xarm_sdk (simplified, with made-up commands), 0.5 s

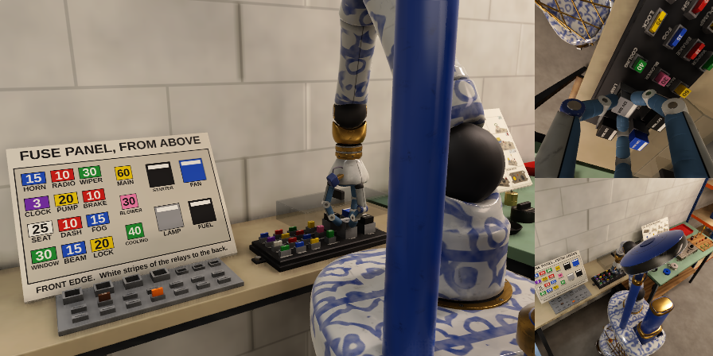R 437 -38 62, 1 0 -100, 98 20 1, 23, tips 0 -17 145, 18 9 146, -19 9 145. Base. Camera -384 394 376, 94 -27 -22, -29 -96 -3
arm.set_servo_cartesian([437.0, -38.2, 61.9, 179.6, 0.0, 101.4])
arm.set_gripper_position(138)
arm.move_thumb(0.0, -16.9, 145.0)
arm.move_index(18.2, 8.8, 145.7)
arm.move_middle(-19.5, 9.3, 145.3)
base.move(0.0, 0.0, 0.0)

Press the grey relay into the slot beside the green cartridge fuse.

arm.set_servo_cartesian([436.8, -38.1, 59.8, 180.3, 0.1, 101.4])
arm.set_gripper_position(170)
arm.move_thumb(0.0, -20.2, 144.6)
arm.move_index(19.9, 10.2, 146.2)
arm.move_middle(-21.1, 10.7, 145.9)
base.move(0.1, 0.1, 0.0)
